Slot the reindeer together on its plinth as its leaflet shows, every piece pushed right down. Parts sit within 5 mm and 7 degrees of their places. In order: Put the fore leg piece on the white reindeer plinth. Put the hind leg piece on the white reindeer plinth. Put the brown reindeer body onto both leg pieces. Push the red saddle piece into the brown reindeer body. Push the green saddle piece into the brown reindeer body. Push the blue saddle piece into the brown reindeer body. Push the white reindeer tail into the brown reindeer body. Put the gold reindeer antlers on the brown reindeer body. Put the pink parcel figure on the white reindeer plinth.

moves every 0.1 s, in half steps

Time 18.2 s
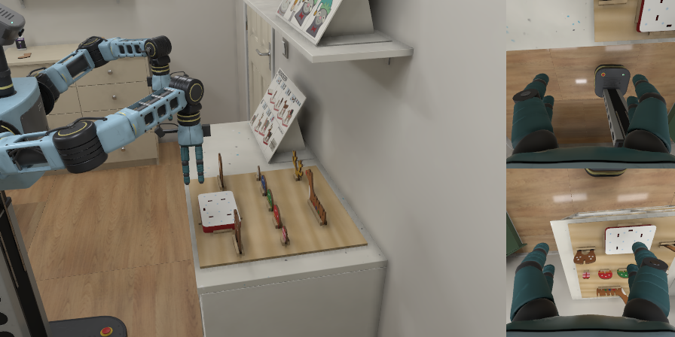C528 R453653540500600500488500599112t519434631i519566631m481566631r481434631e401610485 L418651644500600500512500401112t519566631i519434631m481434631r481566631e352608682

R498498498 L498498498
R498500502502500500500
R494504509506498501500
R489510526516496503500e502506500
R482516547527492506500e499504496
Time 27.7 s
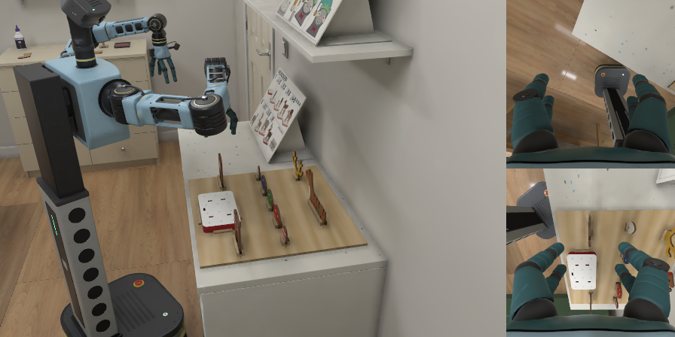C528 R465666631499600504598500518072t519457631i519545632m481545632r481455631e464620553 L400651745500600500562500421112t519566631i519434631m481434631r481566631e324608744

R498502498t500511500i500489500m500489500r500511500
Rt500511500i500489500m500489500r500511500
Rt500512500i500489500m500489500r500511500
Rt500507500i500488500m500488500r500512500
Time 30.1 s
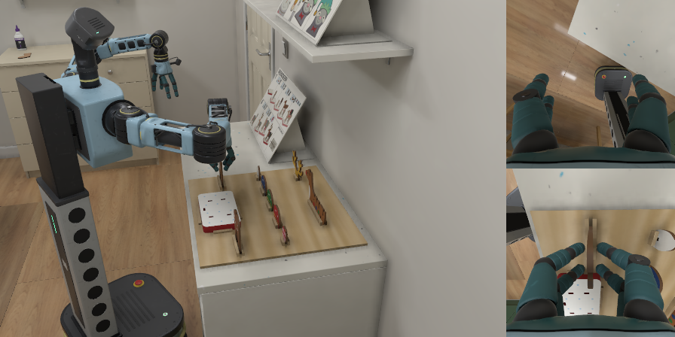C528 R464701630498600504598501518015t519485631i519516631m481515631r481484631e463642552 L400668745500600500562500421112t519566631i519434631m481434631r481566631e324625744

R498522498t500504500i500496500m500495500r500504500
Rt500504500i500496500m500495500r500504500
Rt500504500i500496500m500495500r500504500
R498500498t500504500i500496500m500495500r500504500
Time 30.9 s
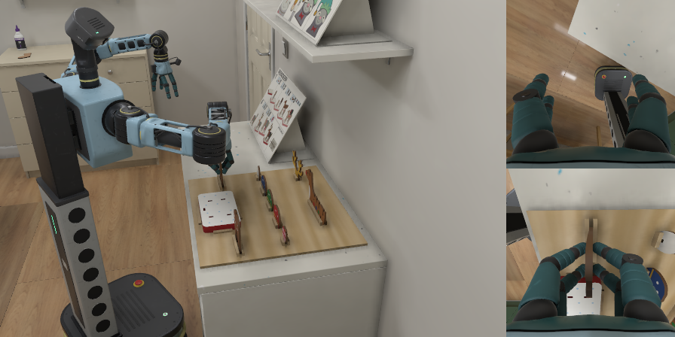C528 R464702630499600504598501518004t519490631i519510631m481509631r481490631e463642552 L400668745500600500562500421112t519566631i519434631m481434631r481566631e324625744

R500450498500498500500t500520489i500473484m500470482r500527484
R500434488500486500500t500525484i500466475m500464473r500535475
R497434472500468500500t500523485m500465474r500534476
R497452454500442500500
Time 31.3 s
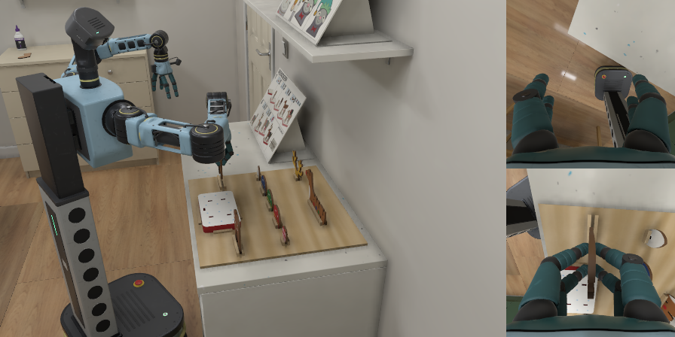C528 R464692628498600504596500528000t519493630i519508630m481507631r481492630e462640550 L400668745500600500562500421112t519566631i519434631m481434631r481566631e324625744

R497474442500422500500t500522486
R498490433500410500500 L498498498
R497498429500404500500
R497502429498402500500
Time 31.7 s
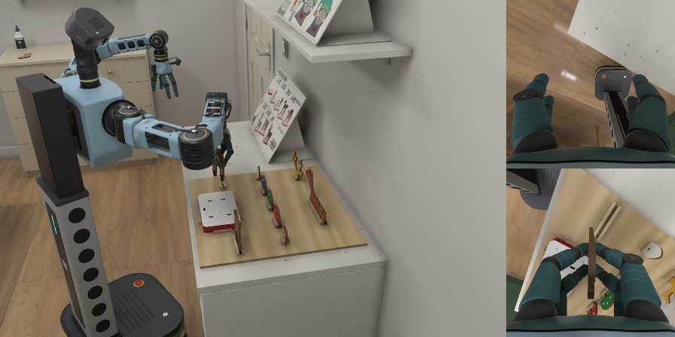C528 R464690617497600503570500571000t519493630i519508630m481507631r481492630e456640541 L400668745500600500562500421112t519566631i519434631m481434631r481566631e324625744

R497502429498402498500
R497502429498402500500
R497500429500402500500
R497500429500402500500e449502455
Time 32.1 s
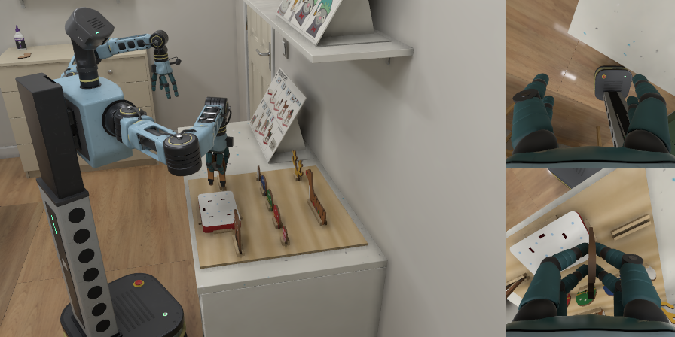C528 R464691606496600501521500598000t519493630i519508630m481507631r481492630e447639532 L400668745500600500562500421112t519566631i519434631m481434631r481566631e324625744

R497502429500406500500e447504457
R496514438498432500500e453506464
R497524450498460500500e460502473
R496524468e475500484
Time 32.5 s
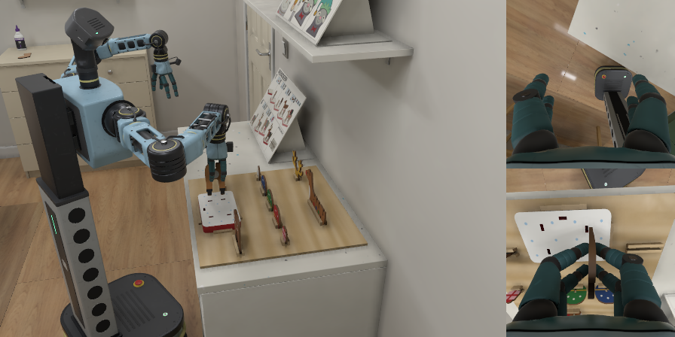C528 R463693596495600499484500599000t519493630i519508630m481507631r481492630e438640525 L400667745500600500562500421112t519566631i519434631m481434631r481566631e324625744

Re488500492
hold
L498500500
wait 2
R500502500502496498500
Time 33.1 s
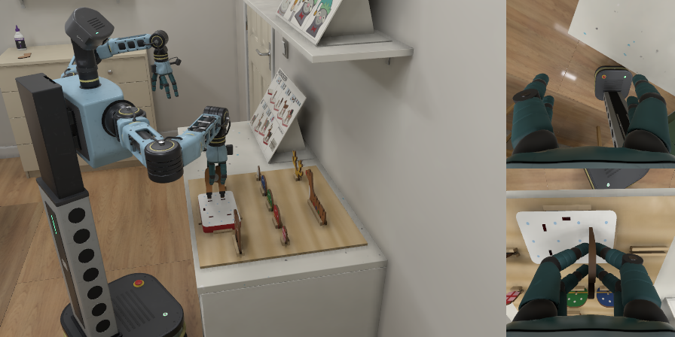C528 R463694594495600499483500598000t519493630i519508630m481507631r481492630e436640524 L400668745500600500562500421112t519566631i519434631m481434631r481566631e324625744

R500506500504492497500
R500508500
R498510498t500522487r500534475
R498512498
